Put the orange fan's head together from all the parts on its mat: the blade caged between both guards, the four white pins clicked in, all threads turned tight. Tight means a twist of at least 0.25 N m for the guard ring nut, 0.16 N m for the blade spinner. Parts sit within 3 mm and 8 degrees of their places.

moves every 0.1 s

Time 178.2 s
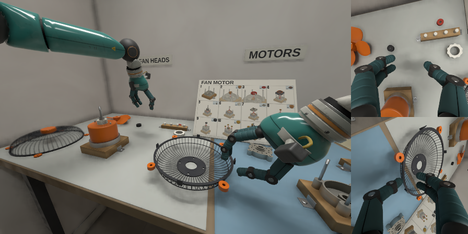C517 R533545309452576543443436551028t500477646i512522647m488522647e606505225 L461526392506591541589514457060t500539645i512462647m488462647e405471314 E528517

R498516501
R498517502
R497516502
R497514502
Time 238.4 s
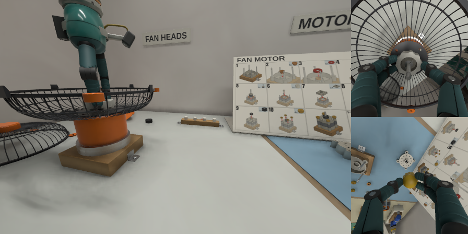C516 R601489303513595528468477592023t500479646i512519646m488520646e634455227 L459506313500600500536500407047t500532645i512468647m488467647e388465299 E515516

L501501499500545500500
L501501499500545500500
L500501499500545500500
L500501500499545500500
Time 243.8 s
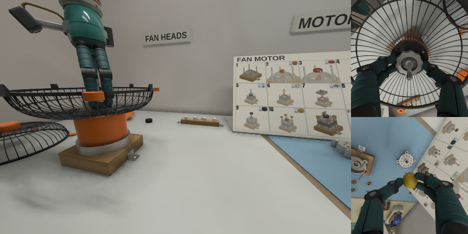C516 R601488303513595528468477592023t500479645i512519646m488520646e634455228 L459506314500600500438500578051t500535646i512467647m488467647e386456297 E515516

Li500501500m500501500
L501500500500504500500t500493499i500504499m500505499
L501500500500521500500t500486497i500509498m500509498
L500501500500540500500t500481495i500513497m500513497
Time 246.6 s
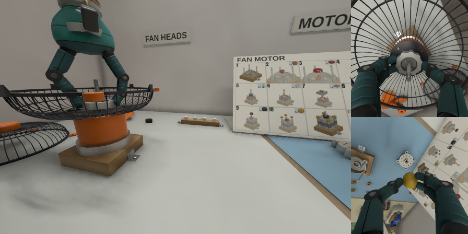C516 R601488303513595528468477592023t500479645i512519646m488520646e634455228 L459507314500600500415500447048t500533645i512468646m488468646e387467299 E515516

L500500499499531500500
L501499499500512500500
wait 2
Lt500487497i500510498m500511498
Lt500496500i500504500m500504500
Lt500501500i500499500m500499500
Lt500502500i500498500m500498500
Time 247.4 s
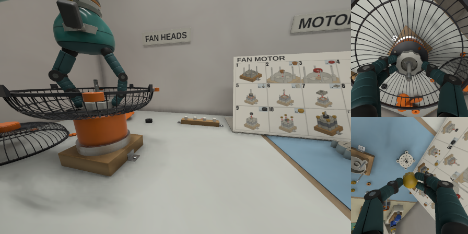C516 R601488303513595528468477592023t500479645i512519646m488520646e634455227 L459507314500600500407500464050t500534646i512467647m488467647e388468300 E515516

L500500499t500503500i500496500m500496500
L500500500500496500500t500503500i500496500m500496500
L500500500500478500500t500505500i500495500m500495500
L500500500500459500500i500496500
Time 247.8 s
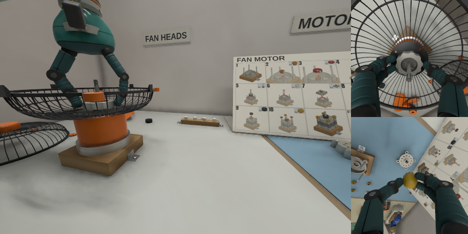C516 R601488303513595528468477592023t500479645i512519646m488520646e634455228 L459507313500600500412500453057t500538645i512464647m488463647e388468300 E515516

L500500500500449500500
L500500500500448500500e500493499
L500500499500447500500
L501500499500447500500
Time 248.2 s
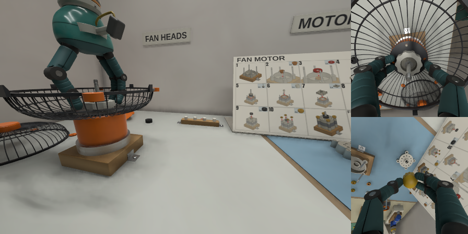C516 R601488303513595528468477592023t500479645i512519646m488520646e634455228 L459507313500600500469500405062t500540645i512461647m488461647e387465299 E515516

L501500500500448500500
L501500501500448500500
L500500500500447500500e498492498
L500500500500447500500
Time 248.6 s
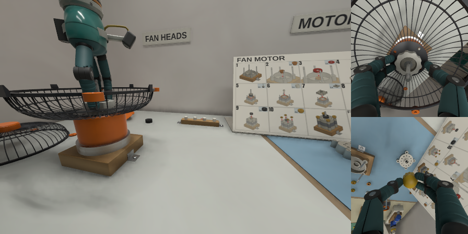C516 R601488303513595528468477592023t500479645i512519646m488520646e634455227 L459507313500600500544500410062t500540645i512461647m488461647e387464299 E515516

L500499500500447500500
L501500501500447499500
L500500501500448500500
L500500500500448500500
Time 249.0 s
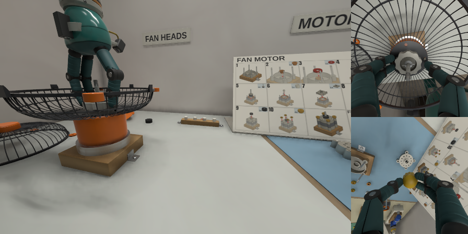C516 R601489303513595528468477592023t500479645i512519646m488520646e634455228 L459507314500600500594500467062t500540645i512461647m488461647e387462299 E515516

L500500500500447500500
L500500500500447500500
L500500501500447500500e500494499
L500500501500447500500
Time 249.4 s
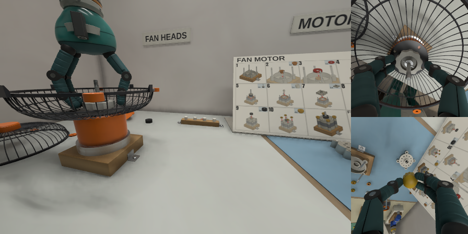C516 R601489303513595528468477592023t500479645i512519646m488520646e634455227 L459507314500600500590500543062t500540645i512461647m488461647e387461298 E515516

L500499500500448500500
L499500500500448500500
L499500500500447500500
L499500500500447500500
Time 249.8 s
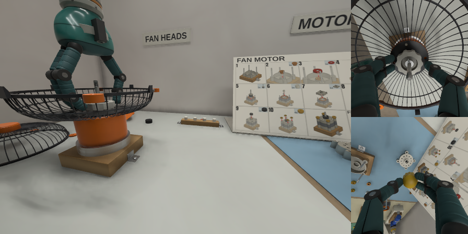C516 R601489303513595528468477592023t500479645i512519646m488520646e634455227 L459507314500600500535500594062t500540645i512461647m488461647e387459298 E515516

L500500500500448500500e500494499
L500500500500448500500
L500500500500447500500
L499500500500451500500
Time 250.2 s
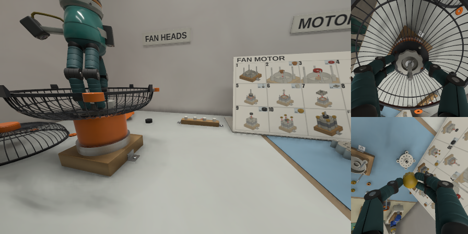C516 R601488303513595528468477592023t500479645i512519646m488520646e634455228 L459507314500600500459500591062t500540645i512461647m488461647e386457298 E515516

L499500500500469500500
L500499500500488500500
hold
hold
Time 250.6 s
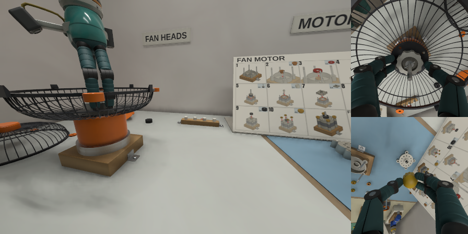C516 R601488303513595528468477592023t500479645i512519646m488520646e634455228 L459506314500600500435500576062t500540645i512461647m488461647e386457297 E515516

L500501500t500496500i500504500m500504500
Lt500495500i500505500m500505500
Lt500495500
Lt500495500i500505500m500505500
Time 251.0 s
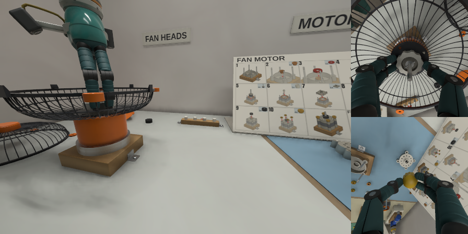C516 R601489303513595528468477592023t500479645i512519646m488520646e634455227 L459507314500600500436500577054t500536645i512465647m488465647e386457297 E515516

Lt500499500i500505500m500505500
Lt500501500i500505500m500505500
L500500500500501500500t500501500i500501500m500505500
L500500500500504500500t500495499i500502499m500502499
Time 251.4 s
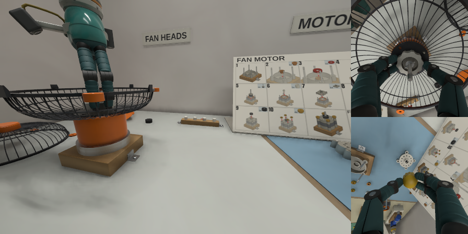C516 R601489303513595528468477592023t500479645i512519646m488520646e634455228 L459507314500600500437500577052t500537646i512468647m488469647e386457298 E515516

L500500501500521500500t500488498i500507499m500506499
L500500501500540500500t500482496i500512497m500510497
L500500500500550500500t500483496i500513497m500512497e502501501
L501500500500552500500t500483496i500514497m500513497
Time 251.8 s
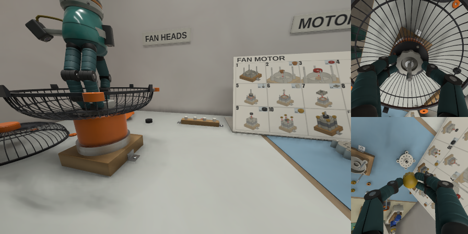C516 R601488303513595528468477592023t500479645i512519646m488520646e634455228 L459507314500600500489500599048t500534645i512468646m488469646e387458298 E515516

L501500500500553500500
L501500500500553500500
L501500500500553500500
L501500499500552500500e500500500
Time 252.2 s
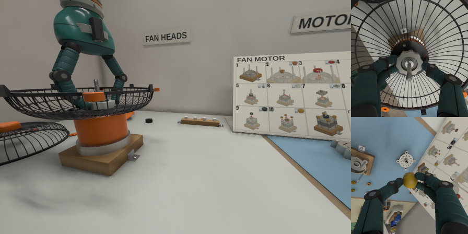C516 R601488303513595528468477592023t500479645i512519646m488520646e634455228 L459507314500600500562500578048t500533645i512468646m488469646e387460298 E515516

L501500499500552500500
L501500499500553500500
L501500499500553500500
L501500499500553500500
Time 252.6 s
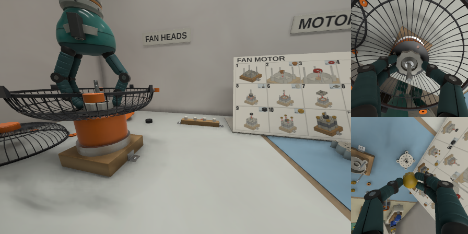C516 R601489303513595528468477592023t500479645i512519646m488520646e634455227 L459507314500600501599500513048t500533645i512468646m488469646e387461298 E515516

L501500499500553500500
L501500499500553500500
L501500499500553500500
L501500499499553500500e501502501
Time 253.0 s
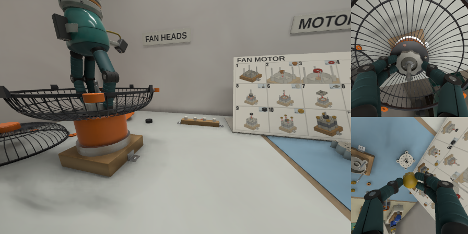C516 R601489303513595528468477592023t500479645i512519646m488520646e634455227 L459507314500600501580500440048t500533645i512468646m488469646e387463299 E515516

L501500499499553500500
L501500499500553500500
L501500499500552500500
L500500499500552500500
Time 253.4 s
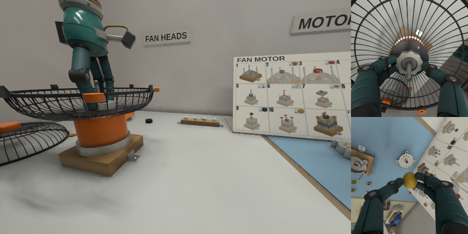C516 R601489303513595528468477592023t500479645i512519646m488520646e634455227 L459507314500600500515500401048t500533645i512468646m488469646e387465299 E515516

L500500499500553500500
L500500499500553500500e500502500
L500500499499553500500
L500500499499553500500
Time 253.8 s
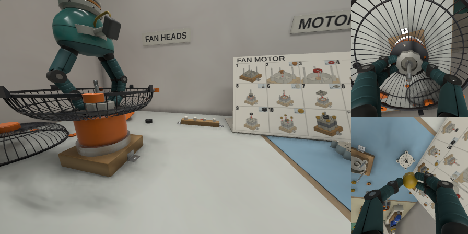C516 R601489303513595528468477592023t500479645i512519646m488520646e634455227 L459507314500600500441500419048t500533645i512468646m488469646e387466299 E515516

L500500499500553500500
L500500499500549500500
L500500499500531500500
L500500499500512500500
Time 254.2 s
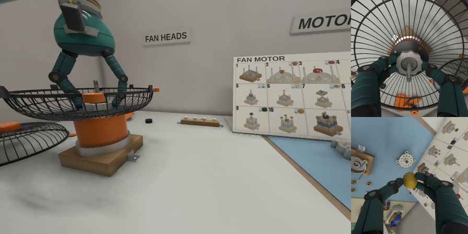C516 R601489303513595528468477592023t500479645i512519646m488520646e634455227 L459507314500600500407500463048t500533645i512468646m488469646e388468299 E515516

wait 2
Lt500488497i500511498m500510498
Lt500496499i500504499m500504499
Lt500501500i500499500m500499500
Lt500502500i500498500m500498500
Lt500503500i500497500m500497500
L500500499500496500500t500504500i500496500m500496500
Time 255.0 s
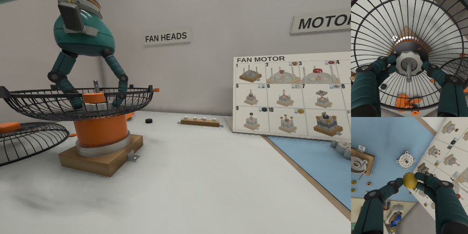C516 R601489303513595528468477592023t500479645i512519646m488520646e634455227 L459507313500600500407500463053t500536645i512466646m488466646e388468300 E515516

L500500499500478500500t500505500i500495500m500494500e499495499
L500500500500459500500
L501500500500449500500
L501500500500447500500
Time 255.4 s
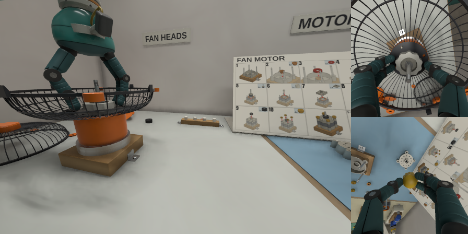C516 R601489303513595528468477592023t500479645i512519646m488520646e634455228 L459507313500600500444500417062t500540645i512461646m488461646e387467299 E515516

L500500500500447500500
L500500500500448500500e497494498
L500500500500448500500
L501499500500447500500
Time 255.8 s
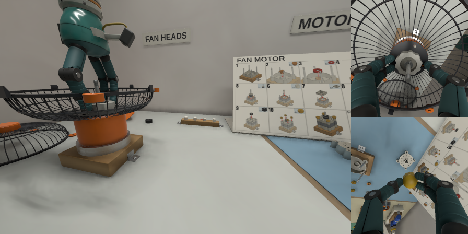C516 R601489303513595528468477592023t500479645i512519646m488520646e634455227 L459507313500600500518500402062t500540645i512461646m488461646e387465299 E515516

L501500500500447500500
L501500500500447500500
L500500500500447500500e498492498
L500500501500447500500
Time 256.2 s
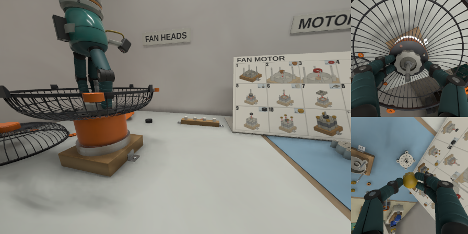C516 R601489303513595528468477592023t500479645i512519646m488520646e634455227 L459507313500600500582500443062t500540645i512461646m488461646e387463299 E515516

L500500501500447500500
L500500500500447500500
L500500500501447500500
L500500500500448500500
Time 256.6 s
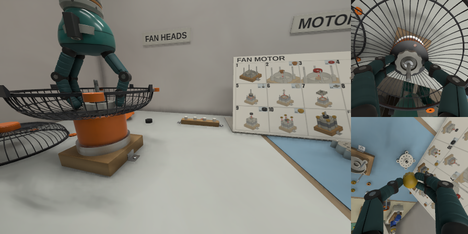C516 R601488303513595528468477592023t500479645i512519646m488520646e634455228 L459507313500600501599500517062t500540645i512461646m488461646e387461299 E515516

L500500501500448500500
L500500501500447500500
L500500501500447500500e500494499
L500500500500447500500
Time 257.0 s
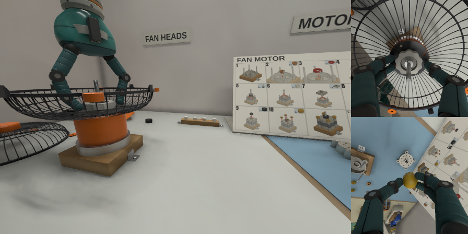C516 R601488303513595528468477592023t500479645i512519646m488520646e634455227 L459507314500600500559500581062t500540645i512461646m488461646e387460298 E515516

L499499500500447500500
L499500500500448500500
L499500500500447500500
L500500500500447500500
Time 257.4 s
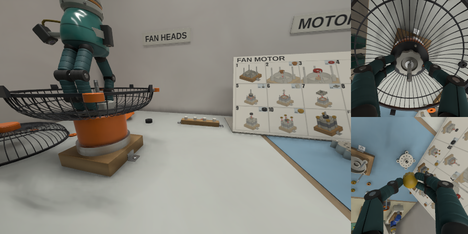C516 R601489303513595528468477592023t500479645i512519646m488520646e634455227 L459507314500600500485500599062t500540645i512461646m488461646e387459298 E515516

L500500500500447500500
L500500500500451500500e498493498
L500500500500469500500
hold
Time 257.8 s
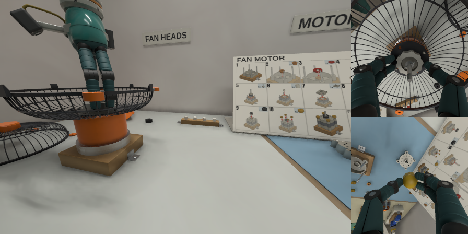C516 R601488303513595528468477592023t500479645i512519646m488520646e634455228 L459507314500600500434500575062t500540645i512461646m488461646e386456297 E515516

L500500500500498500500
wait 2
Lt500496500i500504500m500504500
Lt500495500i500505500m500505500
hold
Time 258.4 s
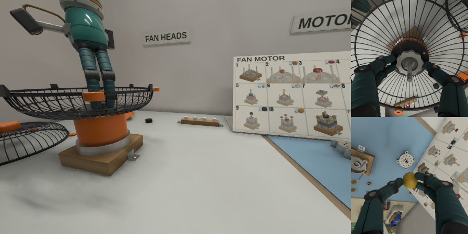C516 R601488303513595528468477592023t500479645i512519646m488520646e634455228 L459507314500600500434500575058t500538645i512464646m488463646e386456297 E515516

L500500500500501500500t500495500i500505500m500505500
Lt500496500i500505500m500505500
Lt500500501i500505500m500505500
Lt500501500i500500501m500505500
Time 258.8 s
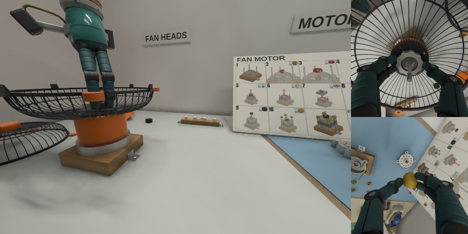C516 R601488303513595528468477592023t500479645i512519646m488520646e634455228 L459507314500600500434500575051t500535645i512468647m488468646e386456297 E515516

L500500500500503500500t500497500i500502500m500501500
L500500500500521500500t500489498i500506499m500505499
L500500500500540500500t500483496i500512497m500509498
L500500500500549500500t500482495i500513497m500512497
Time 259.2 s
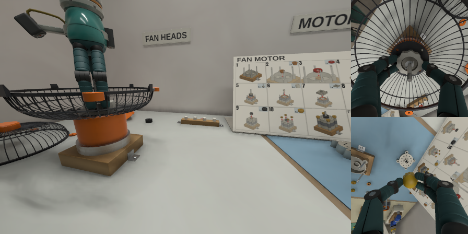C516 R601488303513595528468477592023t500479645i512519646m488520646e634455228 L459507314500600500459500591048t500534645i512468647m488469646e386457298 E515516

L501500500500551500500t500482496i500514497m500513497
L501500500500552500500
L501499500500552500500
L501499499500552500500
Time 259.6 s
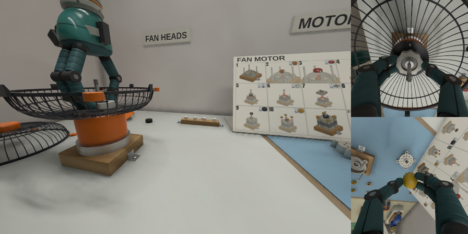C516 R601488303513595528468477592023t500479645i512519646m488520646e634455228 L459507314500600500533500594047t500533645i512469647m488469646e387459298 E515516

L501500499500552500500e500500500
L501500499500552500500
L501499499500552500500
L501499499500552500500
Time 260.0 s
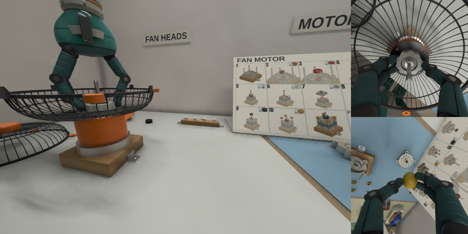C516 R601489303513595528468477592023t500479645i512519646m488520646e634455227 L459508314500600500589500545047t500533645i512468647m488469646e387461298 E515516

L501500499500551500500
L501499499500552500500
L501499499500552500500
L501500499500552500500
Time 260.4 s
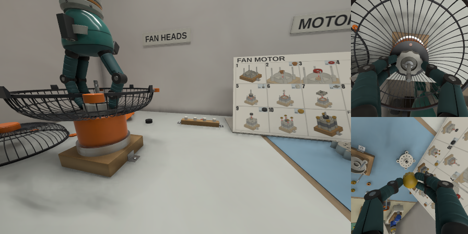C516 R601489303513595528468477592023t500479645i512519646m488520646e634455227 L459508313500600500596500471047t500532645i512468647m488468646e387463299 E515516

L501500499500549500500e499501500
L501499499500536500500
L501499499500523500500
L501499499500516500500
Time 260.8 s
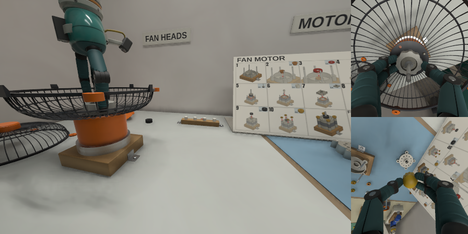C516 R601488303513595528468477592023t500479645i512519646m488520646e634455227 L459507313500600500567500426047t500532645i512468647m488468646e387463299 E515516

L501499499500514500500
L501499499500514500500
L501499499500514500500
L501499499500514500500
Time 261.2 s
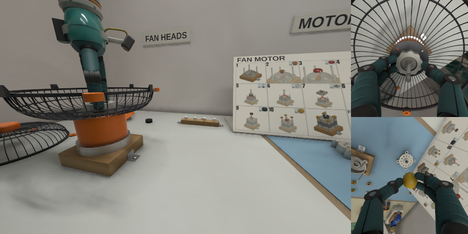C516 R601488303513595528468477592023t500479645i512519646m488520646e634455227 L459507313500600500550500413047t500532645i512468647m488468646e387464299 E515516

L501499499500514500500
L501499499499514500500
L501499499499514500500
L501499499500513499500
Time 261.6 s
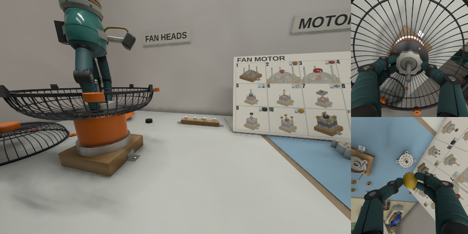C516 R601488303513595528468477592023t500479645i512519646m488520646e634455227 L459507313500600500531500405047t500532645i512468647m488468646e387464299 E515516

L501499499500513499500
L501499499500514500500
L501499499500514500500
L501499499500514500500
